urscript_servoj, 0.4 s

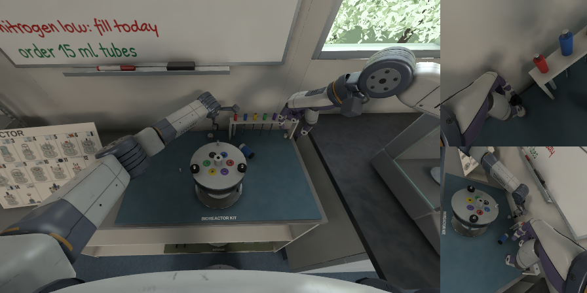R joints 102 69 -92 120 97 -58 1, 477 -206 1095, 1 1 -100, 63 78 1, 22, tips 15 21 124, 15 73 126, 6 44 74, -10 40 66, -21 39 60. L joints 64 6 -68 53 32 -61 46, 733 22 874, 1 0 -100, -100 5 -1, 12, tips 15 -28 124, 15 -65 125, 6 -44 63, -10 -42 57, -22 -42 51. Torso joints 728. Base. Head 0 50. Camera 127 0 1435, 64 0 -77, 0 -100 0
servoj([1.7716, 1.1994, -1.6052, 2.0967, 1.6992, -1.0128, 0.0168]) # right
rq_move(197) # right
set_thumb([0.015, 0.021, 0.124]) # right
set_index([0.015, 0.073, 0.126]) # right
set_middle([0.006, 0.044, 0.074]) # right
set_ring([-0.010, 0.040, 0.066]) # right
set_little([-0.021, 0.039, 0.060]) # right
servoj([1.1179, 0.1085, -1.1782, 0.9246, 0.5603, -1.0611, 0.8035]) # left
rq_move(224) # left
set_thumb([0.015, -0.028, 0.124]) # left
set_index([0.015, -0.065, 0.125]) # left
set_middle([0.006, -0.044, 0.063]) # left
set_ring([-0.010, -0.042, 0.057]) # left
set_little([-0.022, -0.042, 0.051]) # left
set_torso([0.728])
set_base([0.000, 0.000, 0.0000])
set_head([-0.0006, 0.8736])

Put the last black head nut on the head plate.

servoj([1.7725, 1.1998, -1.6045, 2.0958, 1.7009, -1.0142, 0.0157]) # right
set_thumb([0.015, 0.022, 0.124]) # right
set_index([0.015, 0.072, 0.126]) # right
set_little([-0.021, 0.039, 0.059]) # right
servoj([1.1388, 0.2902, -1.1577, 1.3969, 0.6536, -1.2876, 0.7941]) # left
rq_move(255) # left
set_thumb([0.017, -0.048, 0.117]) # left
set_index([0.018, -0.046, 0.119]) # left
set_middle([0.006, -0.045, 0.063]) # left
set_ring([-0.010, -0.042, 0.056]) # left
set_little([-0.021, -0.041, 0.051]) # left
